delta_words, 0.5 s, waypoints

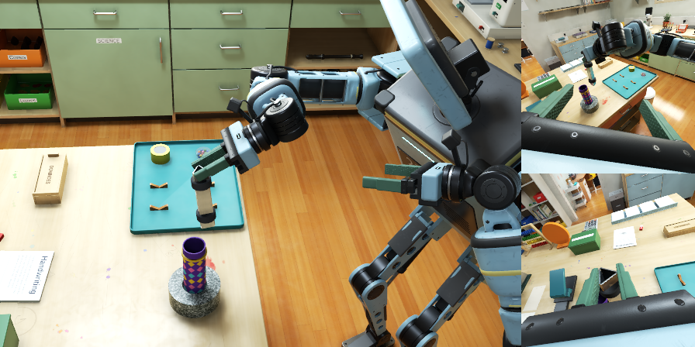R -78 759 895, -84 49 -25, -23 10 97, 27. L 274 682 814, -83 32 45, 55 35 76, 110. Camera 1091, 4 65 76, 100 -6 0

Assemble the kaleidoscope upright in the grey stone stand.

R right 5 up 16 near 32 tipaway 4 ccw 6 tipleft 7 close 6 L right 0
